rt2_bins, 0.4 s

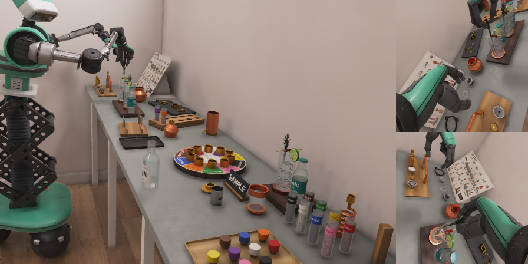R 553 104 251, 3 4 -100, 62 78 6, 14, tips 15 32 124, 24 61 125, 6 61 125, -10 42 58, -22 42 52. L 520 359 243, 0 -1 -100, -82 57 -1, 52, tips 15 -13 124, 24 -80 125, 6 -80 125, -10 -40 66, -21 -39 59. Base. Camera 177 -2134 568, 35 89 -30, 94 -34 7

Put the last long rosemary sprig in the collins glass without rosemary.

0 128 128 96 125 127 128 254 128 127 128 128 128 128 128 128 128 128 128 128 128 128 128 128 128 128 128 128 128 117 128 128 128 128 128 128 128 128 128 128 128 128 128 128 128 128 128 128
